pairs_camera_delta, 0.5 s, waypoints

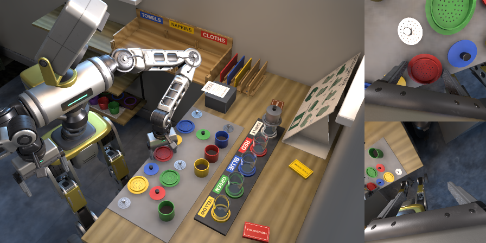R -388 166 1037, 2 69 73, -72 51 -47, 110. L -79 132 1514, 2 69 72, -94 26 -22, 92. Base. Camera 1209, -2 -69 -73

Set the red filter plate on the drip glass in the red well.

R: position x=+0 y=+0 z=+0 | L: position x=+6 y=-8 z=-8 grip=-17 | base forward=+0 left=+0 turn_left=+0.0
